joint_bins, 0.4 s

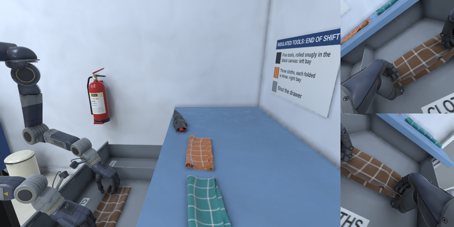R joints 2 -3 -15 84 -5 -43 18, 451 -108 702, 0 12 -99, 100 -1 0, 29, tips 15 25 125, 21 69 125, 4 69 126, -13 69 121, -28 71 110. L joints 39 -3 -55 83 -8 -44 21, 452 83 702, 0 -12 -99, -100 1 0, 30, tips 15 -24 124, 21 -69 125, 4 -69 125, -13 -70 121, -27 -72 109. Torso joints 612. Base. Camera 832 -571 1282, -11 95 -30, 99 10 -4

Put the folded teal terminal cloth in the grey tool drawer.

128 128 128 142 129 114 126 106 128 124 128 128 132 128 128 132 128 128 132 128 128 132 128 127 129 129 142 130 114 126 111 128 132 128 128 123 128 128 124 128 128 124 128 128 124 128 128 128 128 128
